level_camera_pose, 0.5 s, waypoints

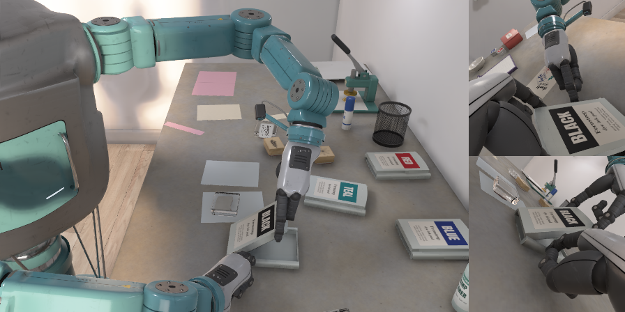R 6 578 461, 21 93 29, 55 -36 75, 0, tips 33 78 95, 29 110 121, 5 40 64. L 79 491 564, -16 99 2, 10 -1 100, 53, tips 15 0 124, 15 -93 126, 6 -44 66. Camera 575, 0 54 84, 100 0 0
R501644365521593529555464575000t500500500i500500500m500500500 L520623391484599502510499600053t500500500i500500500m500500500

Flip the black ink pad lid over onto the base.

R501645365521594528556466576000i499494502 L525635390494600501510499600038t501494501i500503501m500500501
